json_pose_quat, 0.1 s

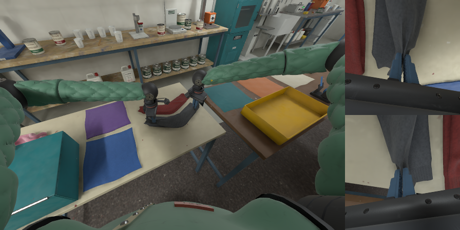R 705 -207 54, 0 0 -100, 70 71 0, 4. L 608 64 56, -1 0 -100, -99 13 0, 6. Base. Head -5 48. Camera 136 -7 620, 66 -6 -75, -9 -100 0
{"right": {"position": [0.705, -0.207, 0.054], "rotation": [0.001, -0.378, -0.926, 0.001], "gripper": 0.004}, "left": {"position": [0.608, 0.064, 0.056], "rotation": [0.003, 0.660, -0.752, 0.000], "gripper": 0.006}, "base": [0.000, 0.000, 0.000], "head": [-0.086, 0.838]}

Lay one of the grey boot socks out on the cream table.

{"right": {"position": [0.718, -0.203, 0.042], "rotation": [-0.001, -0.378, -0.926, 0.000], "gripper": 0.000}, "left": {"position": [0.620, 0.069, 0.043], "rotation": [0.002, 0.659, -0.752, 0.001], "gripper": 0.005}}
